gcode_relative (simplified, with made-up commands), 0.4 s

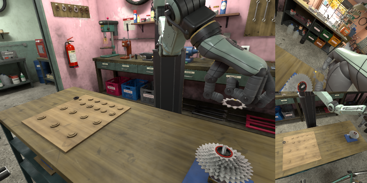R 779 312 278, 2 1 -100, 30 95 2, 26, tips 22 25 129, 23 88 130, 8 52 83, -13 50 73. Base. Camera 1150 226 450, -86 -36 -37, -36 93 -5

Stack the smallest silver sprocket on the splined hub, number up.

G91 G1 X-0.1 Y0.2 Z-8.2 A0.0 B0.0 C0.0 S10.6
